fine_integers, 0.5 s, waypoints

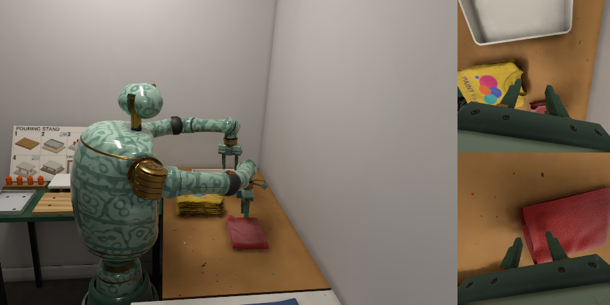R 562 -15 55, -3 -15 -99, -25 -96 15, 48. L 574 194 198, 4 -2 -100, 80 -60 5, 48. Base. Camera -174 -1295 878, 42 84 -34, 90 -42 7
56242,-1521,5460,29678,-3733,-219,4771,57434,19444,19770,27762,13893,459,4831,0,0,0

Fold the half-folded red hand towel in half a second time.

56173,-1318,5828,29812,-3747,-192,4771,57431,19439,19773,27762,13893,460,4831,-2,-1,0
